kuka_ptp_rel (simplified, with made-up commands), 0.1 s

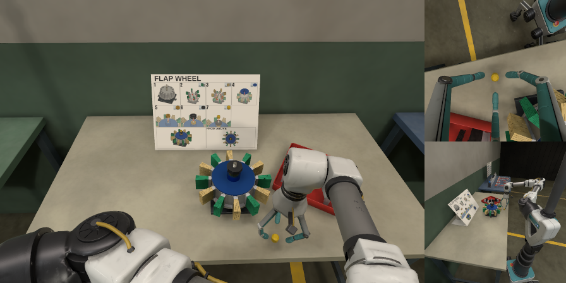R joints 75 144 -87 113 -79 75 120, 83 -615 50, 0 0 -100, 88 48 0, 56, tips 0 -35 200, 30 17 200, -30 18 200. Torso joints 291. Base. Camera -178 -308 752, 67 -26 -69, -35 -94 1

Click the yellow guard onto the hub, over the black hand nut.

GRIP(53.2)
SET_thumb({thumb_x 0.0, thumb_y 3.0, thumb_z 0.0})
SET_index({index_x -2.9, index_y -1.0, index_z 0.1})
SET_middle({middle_x 2.0, middle_y -1.8, middle_z 0.2})
